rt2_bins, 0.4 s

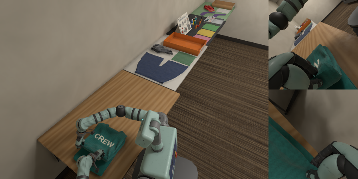R 605 27 126, -4 -20 -98, 28 94 -20, 2, tips 10 34 103, 14 48 104, 4 50 104. L 431 61 127, -4 -20 -98, 11 97 -20, 2, tips 15 -33 103, 19 -48 106, 4 -49 105. Base. Camera 28 523 1302, 24 -69 -68, -95 -32 0

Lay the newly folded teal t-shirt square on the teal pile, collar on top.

0 133 153 105 120 130 128 255 128 128 128 128 128 128 128 128 128 133 153 104 121 130 128 255 128 128 128 128 128 128 128 128 128 128 128 128
